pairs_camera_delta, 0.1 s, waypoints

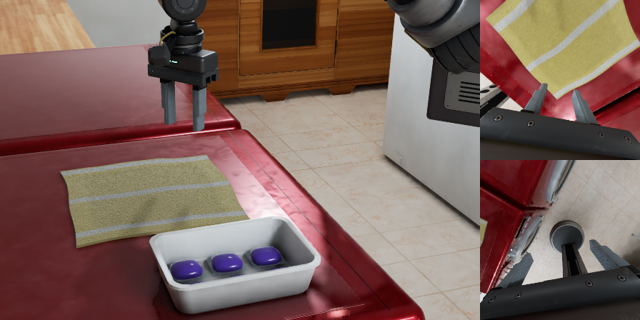R 173 -355 1487, -1 92 40, 43 -35 83, 110. L -94 -67 1256, -1 92 40, -85 -22 49, 49. Camera 1523, 1 -92 -40

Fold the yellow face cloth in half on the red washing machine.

R: position x=+0 y=+0 z=+0 | L: position x=-10 y=+19 z=+30 rotation rx=-0.1 ry=+22.8 rz=+10.4
